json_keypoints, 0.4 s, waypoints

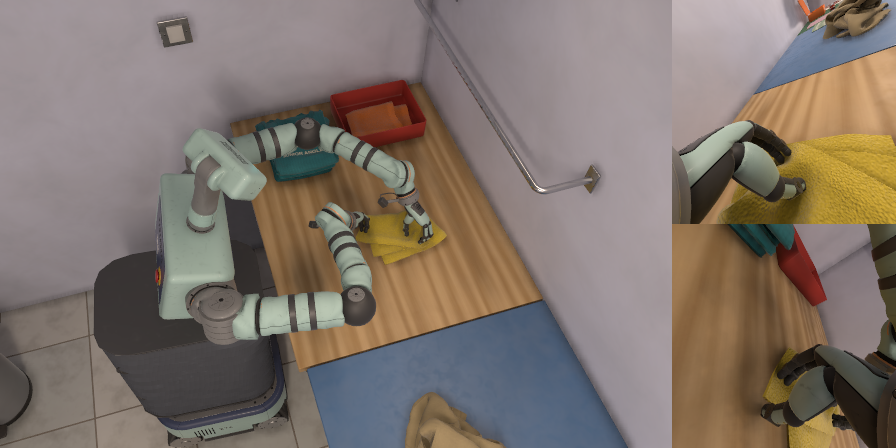R 522 57 816, 18 -17 -97, 69 73 0, 36, tips 13 15 105, 17 63 105, 4 64 105. L 677 10 825, -17 -17 -97, -72 69 0, 31, tips 13 -17 104, 18 -61 105, 3 -61 105. Base. Camera 249 -884 2265, 12 56 -82, 98 -22 0
{"right": {"points": [501.0, 77.1, 932.8, 502.9, 36.7, 816.4, 541.5, 77.5, 816.5], "thumb": [12.8, 14.8, 104.5], "index": [17.5, 63.4, 105.4], "middle": [3.6, 63.8, 105.3]}, "left": {"points": [696.5, 30.3, 942.1, 658.0, 27.8, 825.6, 695.0, -7.8, 825.4], "thumb": [12.9, -17.2, 104.3], "index": [17.5, -61.4, 105.2], "middle": [3.4, -60.9, 104.5]}, "base": [0.0, 0.0, 0.000]}

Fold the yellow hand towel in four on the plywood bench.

{"right": {"points": [500.9, 77.7, 928.5, 503.5, 38.2, 812.0, 540.7, 77.7, 812.1], "thumb": [12.7, 16.8, 104.5], "index": [18.1, 61.2, 105.1], "middle": [3.5, 61.8, 105.2]}, "left": {"points": [696.7, 29.7, 938.2, 658.5, 26.8, 821.7, 694.5, -7.7, 821.5], "thumb": [12.9, -19.0, 104.4], "index": [17.5, -59.2, 105.2], "middle": [3.4, -59.6, 105.5]}, "base": [0.0, -0.2, 0.000]}
